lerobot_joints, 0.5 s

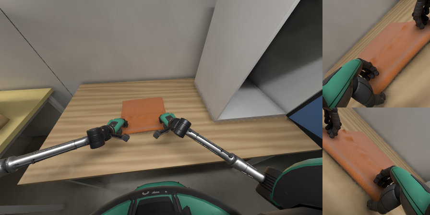R joints 13 31 -45 112 3 -57 39, 438 -60 820, 14 5 -99, 94 29 15, 46, tips 15 16 125, 21 77 125, 4 77 125, -12 77 122, -27 80 109. L joints 44 62 -81 118 7 -48 73, 429 172 819, 13 -3 -99, -97 20 -13, 48, tips 15 -14 124, 21 -77 126, 4 -77 125, -13 -77 122, -28 -79 109. Torso joints 321. Base. Head -6 46. Camera 101 -8 1375, 66 -7 -75, -10 -100 1
{"right_j1.pos": 13.0, "right_j2.pos": 31.3, "right_j3.pos": -44.8, "right_j4.pos": 112.2, "right_j5.pos": 2.9, "right_j6.pos": -57.4, "right_j7.pos": 38.9, "right_grip.pos": 48, "right_thumb_x.pos": 15.0, "right_thumb_y.pos": 15.9, "right_thumb_z.pos": 124.7, "right_index_x.pos": 20.8, "right_index_y.pos": 77.0, "right_index_z.pos": 125.5, "right_middle_x.pos": 3.9, "right_middle_y.pos": 76.7, "right_middle_z.pos": 125.4, "right_ring_x.pos": -12.2, "right_ring_y.pos": 77.0, "right_ring_z.pos": 121.5, "right_little_x.pos": -27.2, "right_little_y.pos": 79.8, "right_little_z.pos": 109.4, "left_j1.pos": 43.9, "left_j2.pos": 62.1, "left_j3.pos": -81.0, "left_j4.pos": 117.7, "left_j5.pos": 7.1, "left_j6.pos": -47.5, "left_j7.pos": 73.4, "left_grip.pos": 50, "left_thumb_x.pos": 14.6, "left_thumb_y.pos": -14.4, "left_thumb_z.pos": 124.1, "left_index_x.pos": 21.1, "left_index_y.pos": -77.2, "left_index_z.pos": 125.6, "left_middle_x.pos": 3.9, "left_middle_y.pos": -77.2, "left_middle_z.pos": 125.5, "left_ring_x.pos": -12.8, "left_ring_y.pos": -77.3, "left_ring_z.pos": 122.0, "left_little_x.pos": -27.5, "left_little_y.pos": -79.0, "left_little_z.pos": 109.1, "t1.pos": 320.7, "forward.pos": 0.0, "left.pos": 0.0, "turn_left.pos": 0.0, "pan.pos": -5.7, "tilt.pos": 45.7}

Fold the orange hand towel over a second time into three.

{"right_j1.pos": 13.3, "right_j2.pos": 30.5, "right_j3.pos": -44.8, "right_j4.pos": 110.6, "right_j5.pos": 1.7, "right_j6.pos": -55.5, "right_j7.pos": 39.1, "right_grip.pos": 29, "right_thumb_x.pos": 15.2, "right_thumb_y.pos": 25.5, "right_thumb_z.pos": 124.7, "right_index_x.pos": 20.8, "right_index_y.pos": 67.5, "right_index_z.pos": 125.5, "right_middle_x.pos": 3.9, "right_middle_y.pos": 67.2, "right_middle_z.pos": 125.4, "right_ring_x.pos": -12.2, "right_ring_y.pos": 67.4, "right_ring_z.pos": 121.5, "right_little_x.pos": -27.3, "right_little_y.pos": 72.2, "right_little_z.pos": 109.3, "left_j1.pos": 43.2, "left_j2.pos": 61.4, "left_j3.pos": -80.7, "left_j4.pos": 116.1, "left_j5.pos": 4.8, "left_j6.pos": -46.1, "left_j7.pos": 74.7, "left_grip.pos": 25, "left_thumb_x.pos": 14.7, "left_thumb_y.pos": -20.2, "left_thumb_z.pos": 124.2, "left_index_x.pos": 21.1, "left_index_y.pos": -66.5, "left_index_z.pos": 125.6, "left_middle_x.pos": 3.9, "left_middle_y.pos": -67.4, "left_middle_z.pos": 125.5, "left_ring_x.pos": -12.8, "left_ring_y.pos": -65.9, "left_ring_z.pos": 122.0, "left_little_x.pos": -27.6, "left_little_y.pos": -69.5, "left_little_z.pos": 109.1, "t1.pos": 320.5, "forward.pos": 0.0, "left.pos": 0.0, "turn_left.pos": 0.0, "pan.pos": -5.7, "tilt.pos": 45.7}
